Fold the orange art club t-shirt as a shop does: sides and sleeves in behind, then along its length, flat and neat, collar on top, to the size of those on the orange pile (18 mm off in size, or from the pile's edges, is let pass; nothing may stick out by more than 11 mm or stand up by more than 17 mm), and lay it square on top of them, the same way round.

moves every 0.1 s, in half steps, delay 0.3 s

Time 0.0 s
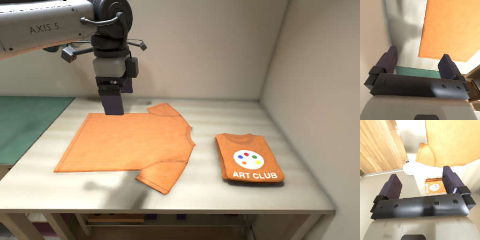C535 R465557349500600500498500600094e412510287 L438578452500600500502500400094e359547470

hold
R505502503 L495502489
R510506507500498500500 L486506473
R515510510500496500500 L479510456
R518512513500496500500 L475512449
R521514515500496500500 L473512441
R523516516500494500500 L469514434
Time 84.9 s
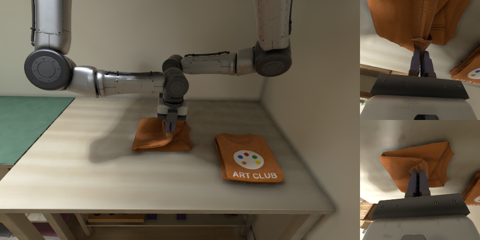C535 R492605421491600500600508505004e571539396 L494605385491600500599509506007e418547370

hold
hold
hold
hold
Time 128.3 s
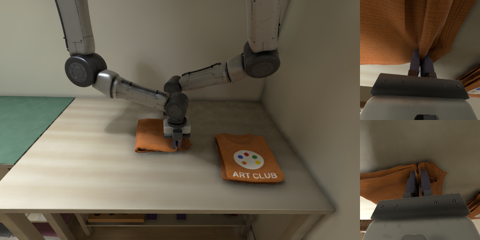C535 R496627424500600500600500508010e564542399 L500627388500600500600500508008e423558404

R498480501 L498482501
R500484500 L498484501
R498490499 L499488498
R498494501 L499494498
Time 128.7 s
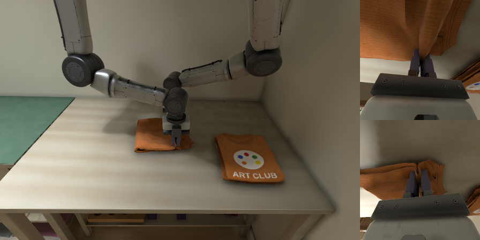C535 R496622424500600500600500508010e565540399 L499622388500600500600500508008e421558404

hold
hold
hold
hold
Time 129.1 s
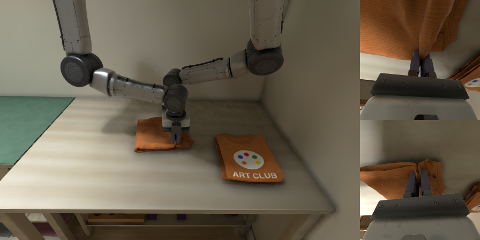C535 R496619424500600500600500508010e566540400 L499620388499600500600500508008e420557403

hold
R500504500 L501502502
R502508499 L502506501
R502512501 L502510499
R504516501 L502514499
R504520501 L502516501
R504520501 L504516501499500498500
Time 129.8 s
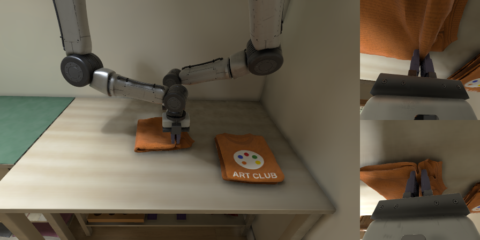C535 R495620424500600500600500508010e566540400 L499620388499600500600500508008e420557403

R504520501 L504516501
R504518499 L504516501
R502514499 L504512501e509502508
R502508499501502502500 L504508501498500501503
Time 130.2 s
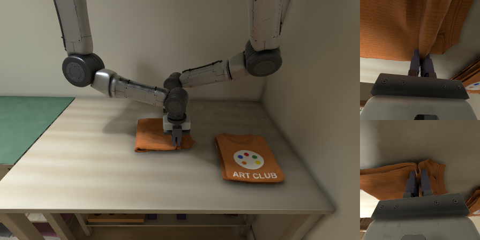C535 R497625424500600500600500508010e564541399 L499624388500600500600500508008e422558403

R502504501 L507504502
R502502499500500500500 L508500500500500500515
L511500501501500502500
R500502500 L511498501499500504526
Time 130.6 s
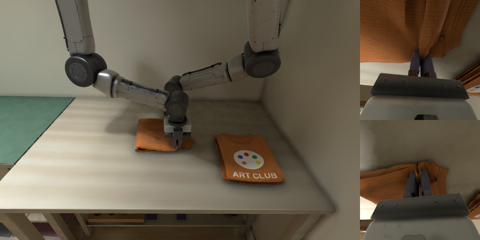C535 R497627424499600500600501507010e564541398 L500626388500600499600500508008e424558404

L515496500499500504500
L515498500499500504534
L513498501500500506500
L513496501500500506528
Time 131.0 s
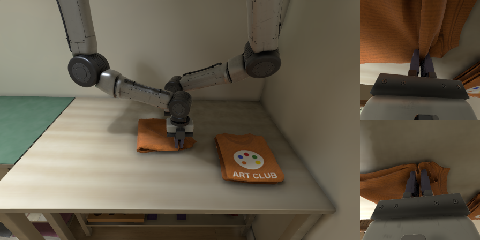C535 R497627424499600500600501507010e564541398 L503626388498600499600502508015e427558404

L511496501499500504500
L509498502499500504521
L506498500
L506498500501500502500
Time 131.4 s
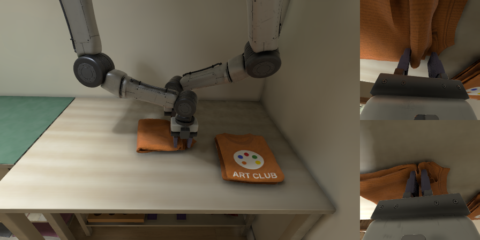C535 R497627424499600500600501507010e564541398 L505625388494600499599506508046e431558403

hold
hold
hold
hold
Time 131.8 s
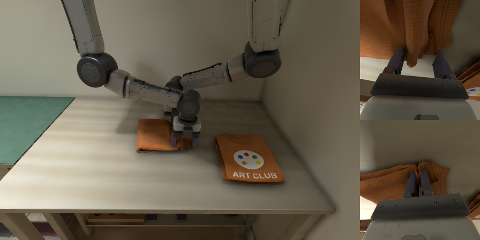C535 R497627424499600500600501507010e564541398 L507625389491600499599509508067e433557403

hold
L498500501500502500497
L496500501500502500494
L495498504501500498500
L493498504501500498491
L492500502
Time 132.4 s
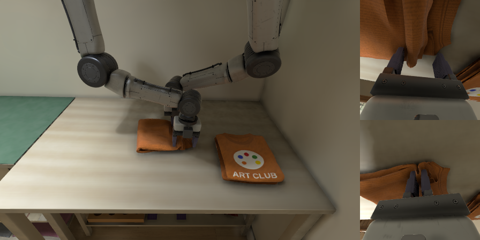C535 R497627424499600500600501507010e564541398 L507625389491600499599509507067e433557404

L494500502
L498500501
L500502500
L502506499
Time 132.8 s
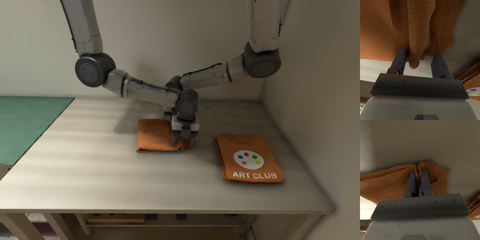C535 R497627424499600500600501507010e564541398 L505625389493600500599507507058e431558404

L500508500
L501508502
L500508500
L500510500
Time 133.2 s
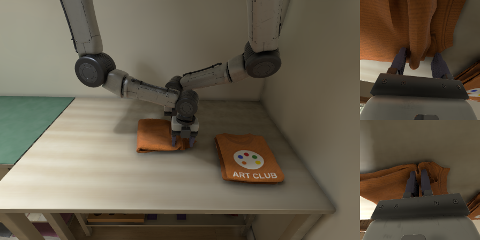C535 R497627424499600500600501507010e564541398 L505626389493600500599507507058e431558404

L500510500
L500506500
L500504500
hold
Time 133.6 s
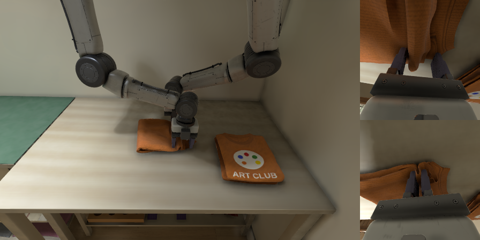C535 R497627424499600500600501507010e564541398 L505628390492600500599508507058e432558404

hold
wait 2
L500504500
hold
L500504500
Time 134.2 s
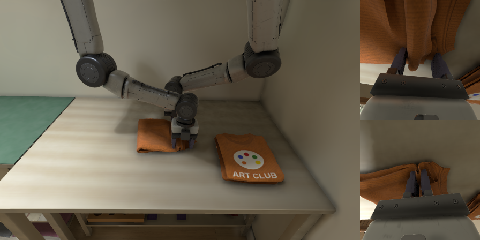C535 R497627424499600500600501507010e564541398 L505628390492600500599508507058e432558404

hold
L500504500
hold
L500504500
hold
L498506501
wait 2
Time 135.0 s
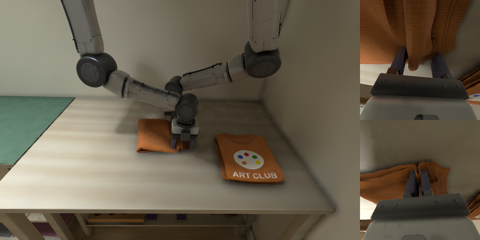C535 R497627424499600500600501507010e564541398 L505629390492600500599508507058e432557404

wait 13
L498504501499500498496
L498506499
L496506499500500500492
L494504500
L491506498501500502490
L494506500501500502496
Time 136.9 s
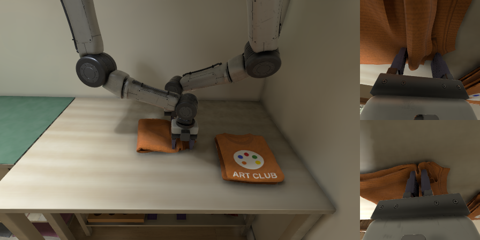C535 R497627424499600500600501507010e564541398 L505629390493600499599507507058e432558404

L496506499500500500494
L494506500500500500500
L494506500498500501496
L492506500499500502500
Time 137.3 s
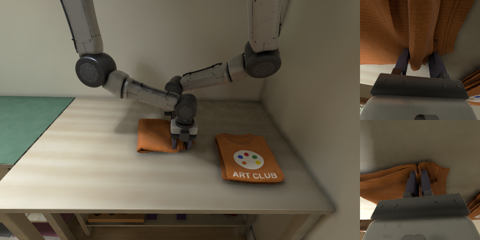C535 R497627424499600500600501507010e564541398 L504629389492600500599508507043e431558404

L494506500501500502496
L493506498
L491506498499500502495
hold
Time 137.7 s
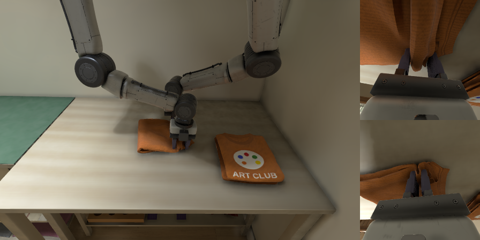C535 R497627424499600500600501507010e564541398 L503629389490600500599510507037e431558404

L494506500499500502496
L491508498
L491506498501500502495
L491506498499500504500
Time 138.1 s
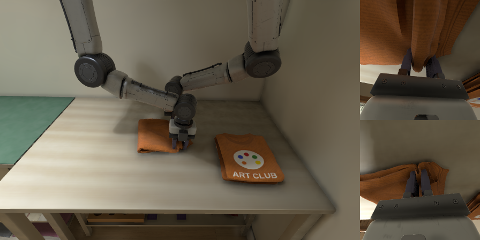C535 R497627424499600500600501507010e564541398 L502629389489599499599511507029e431558403

L494506500499500504495
L492506500
L491506498499500502495
L491506498499500504500
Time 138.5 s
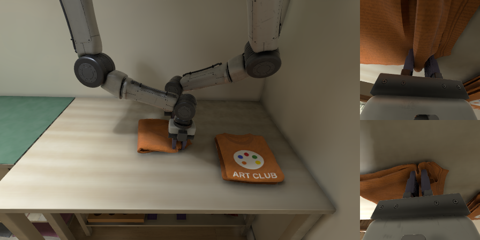C535 R497627424499600500600501507010e564541398 L501629389486599499599514507022e431558403

L491508498499500504494
L491508498499500504500
L491506498499500502494
L491506498
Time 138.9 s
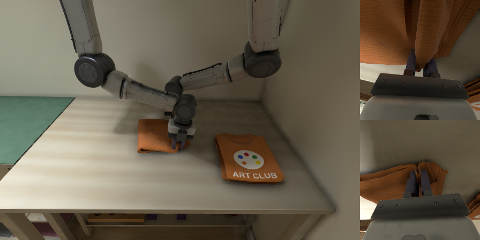C535 R497627424499600500600501507010e564541398 L500629389485599499599515507016e431558403

L492508500500500500495
hold
L494506500499500502495
hold
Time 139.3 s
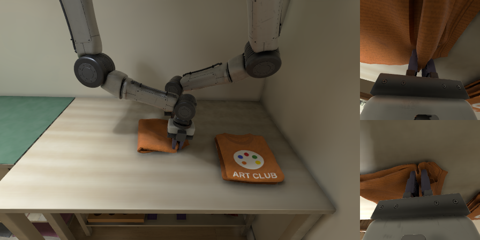C535 R497627424499600500600501507010e564541398 L500629389484599499598516507011e430558403

L496508499500500500495
L496508499500500500495
L494508500500500500495
hold
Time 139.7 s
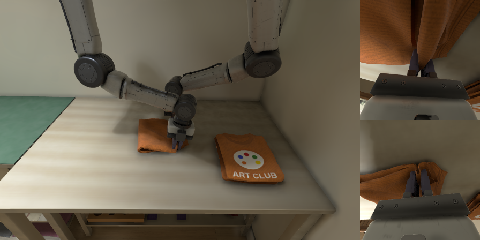C535 R497627424499600500600501507010e564541398 L500629389483599499598517507009e431558403

L496506499
hold
hold
L496508499
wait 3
R498498501 L494504500
R498496501 L494502500
R498492501 L494496500499500498500
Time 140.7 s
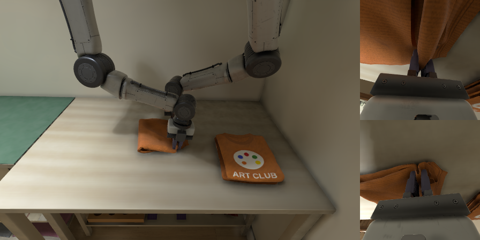C535 R497627424499600500600501507010e564541398 L500629389484599499598516507009e430557403

R498488501 L496490499499500496500
R498484499 L496486499499500496500
R498482499 L496480499501500496500
R498480501 L498478499500500494500
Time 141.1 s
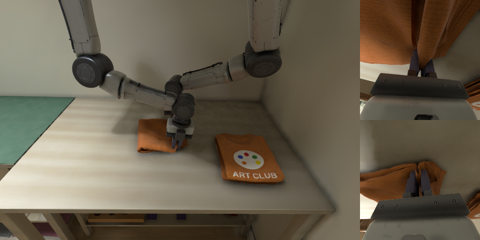C535 R497626424499600500600501507010e564541399 L499628389485599499599515507009e429558403

R496480501 L498478499500498494500
R498480501 L498478501500498494500
R498480501499500498500 L498480501500500494500
R498484501 L498482501
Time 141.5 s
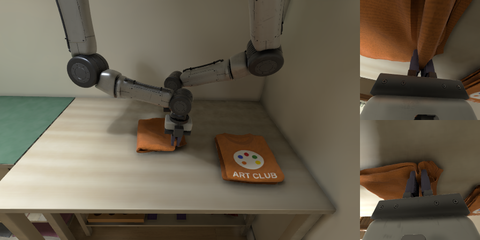C535 R496622424499600500600501507010e566540399 L498623389489599499599511507009e425558403

R496486501 L498484499499500496500
R498490501 L498490499
R500494500 L498494501
R500498500
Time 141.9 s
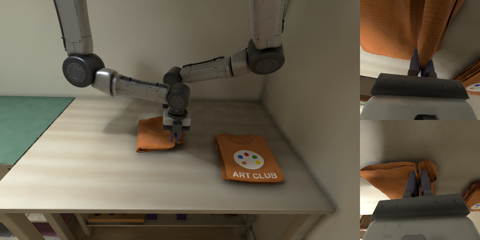C535 R496617424500600500600500507010e567539400 L498619389493600499599507508009e421558403

hold
hold
hold
hold
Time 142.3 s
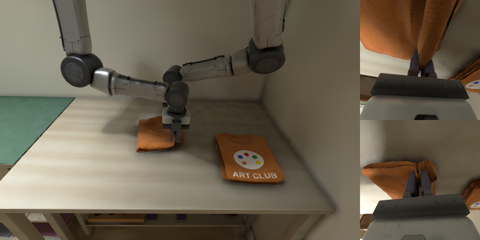C535 R496617424500600500600500507010e567539400 L497618389494600499600506508009e421557403

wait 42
R500496500 L500496500501500498500
R498494501 L498494501
R496490499 L496490499
R492484500 L494484500
R492480500 L491480498499500498500e487500506
R490478501 L491476498
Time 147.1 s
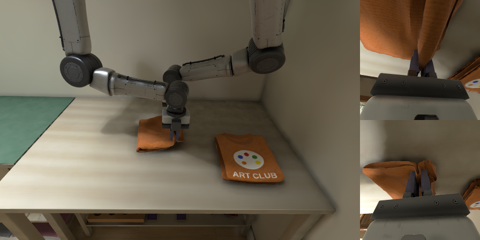C535 R496616424500600500600500507010e567539401 L497617389495600499600505508009e420557403

R487476499 L489474499501500498500
R487472498 L489472497501500498500
R487472499 L487470498
R487470499 L487470499501500498500
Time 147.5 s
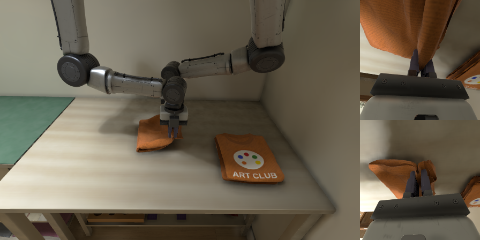C535 R494612424500600500600500507010e567538402 L495613389496600499600504508009e417557403

R485472500 L490472501
R485472498500498500500 L489472499499500498500
R489474499 L489472499499500496500
R491476498 L489474499e487498506
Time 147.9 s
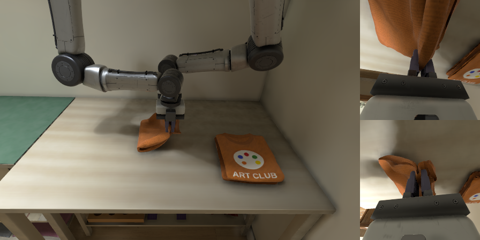C535 R490605424500600500600500507010e566537404 L492605389498600500600502508009e413557402

R491480498 L491480498501500498500
R492484500 L496484499
R494488500 L496488499
R496492501 L498492499
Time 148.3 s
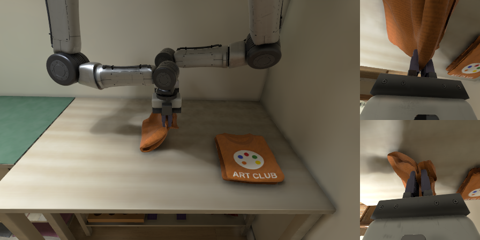C535 R488600424500600500600500508010e566537405 L490600388500600500600500508009e410556403

hold
L500498500
hold
hold
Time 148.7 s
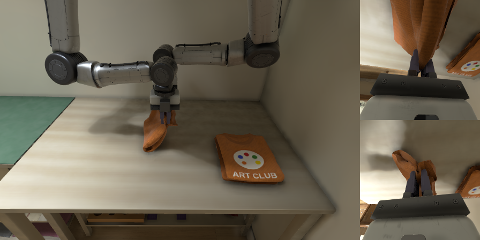C535 R487597424500600500600500508010e565536406 L489597388500600500600500508009e409556403

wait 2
R500496500 L500498500
R500486500e501490496 L500486500e500488500
R500472500e501472496 L500470500e500470500
R500458500e500458500 L500458500e500458500
R500448500e503454503 L500450500e500458500
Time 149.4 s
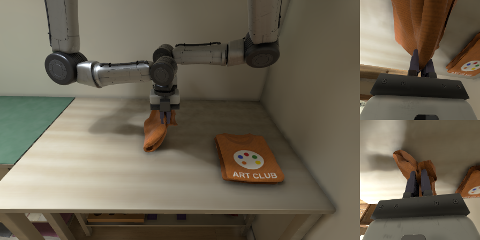C535 R487596424500600500600500508010e565535406 L489597388500600500600500508009e409555403

R500450500e502458501 L500452500e499460498
R500460500e500460500 L500458500e499460498
R500462500e500460500 L500460500e500460500
R500460500e500460500 L500458500e500460500
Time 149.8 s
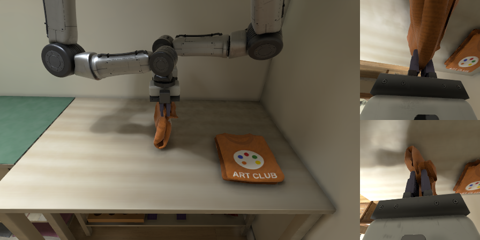C535 R487586424500600500600500508010e566526406 L489587388500600500600499508009e409546403

R500460500e500460500 L502460499e500460500
R500464500e499460498 L502464499e500460500
R500472500e497462497 L500472500e499460502
R500486500e499476496 L498486501e499474502
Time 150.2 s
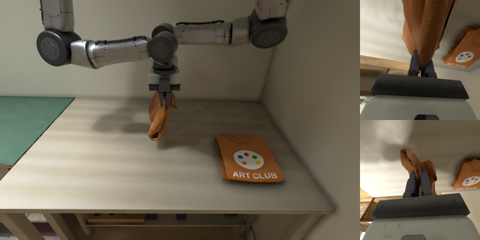C535 R487578424500600500600500508010e566519406 L489579388500600500600500508009e409539403

hold
hold
hold
hold
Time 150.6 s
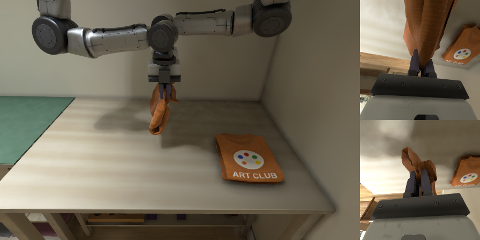C535 R487573423500600500600500508010e565512406 L489573388500600500600500508009e409532403

hold
hold
hold
hold
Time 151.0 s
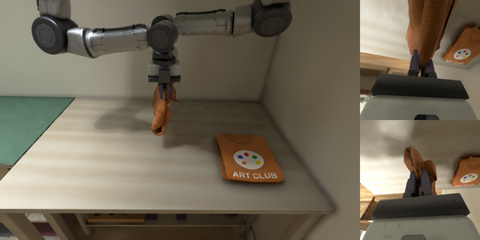C535 R487573423500600500600500508010e565512406 L489573388500600500600500508009e409532403

hold
hold
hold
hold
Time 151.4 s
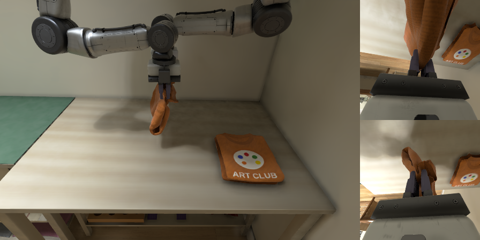C535 R487573424500600500600500508010e565512406 L489573388500600500600500508009e409532403

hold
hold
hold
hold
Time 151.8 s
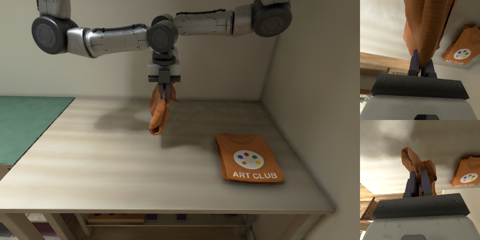C535 R487572424500600500600500508010e565512406 L489573388500600500600500508009e409532403

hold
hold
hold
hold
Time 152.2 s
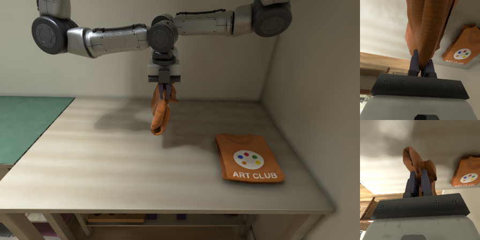C535 R487572424500600500600500508010e565512406 L489573388500600500600500508009e409532403

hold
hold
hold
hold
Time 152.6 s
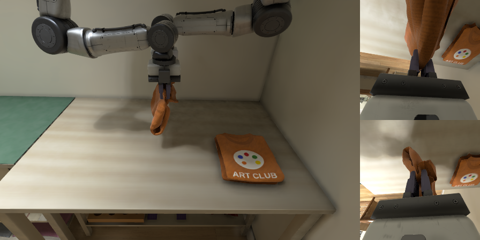C535 R487572424500600500600500508010e565512406 L489573388500600500600500508009e409532403

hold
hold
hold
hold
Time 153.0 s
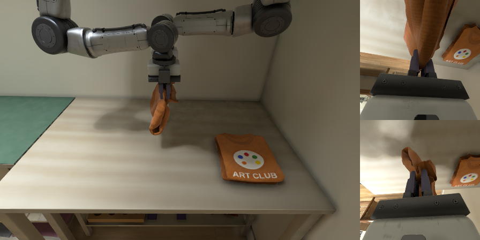C535 R487572424500600500600500508010e565512406 L489573388500600500600500508009e409532403

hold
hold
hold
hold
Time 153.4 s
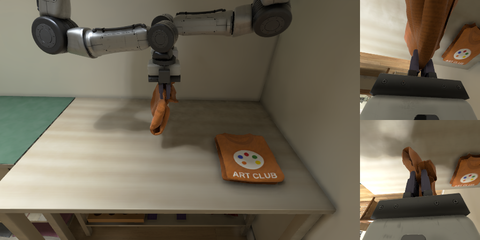C535 R487572424500600500600500508010e565512406 L489573388500600500600500508009e409532403

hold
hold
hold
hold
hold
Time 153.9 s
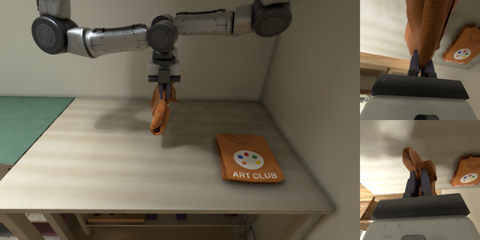C535 R487572424500600500600500508010e565512406 L489573388500600500600500508009e409532403

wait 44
B500500498
B500499491
B501497480
B503495469
B504493459
B505492450
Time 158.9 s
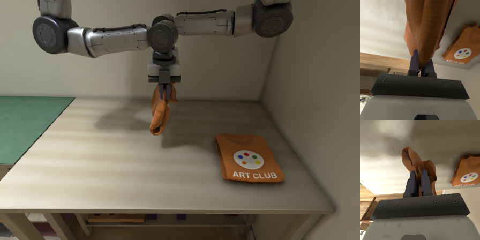C535 R488572423500600500600500506010e566512405 L490573388500600500600500506009e409532403

B507491441
B508490434
B508489429
B509489426
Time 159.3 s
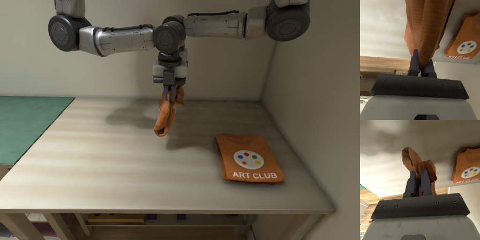C535 R499572420500600500600500491010e573512389 L495573385500600500599500490009e419532414

B511490424
B512491423
B512491423
B512492426
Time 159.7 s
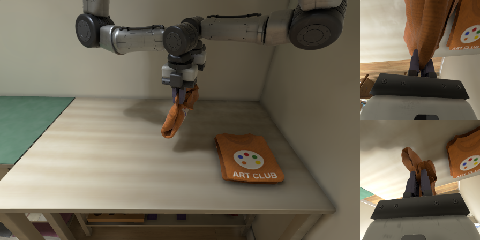C535 R515572414500600500595500468009e580512367 L503573381501600500595500468009e435532426

B511493430
R499500502502502499500 B510494436
B510496443
B509497451
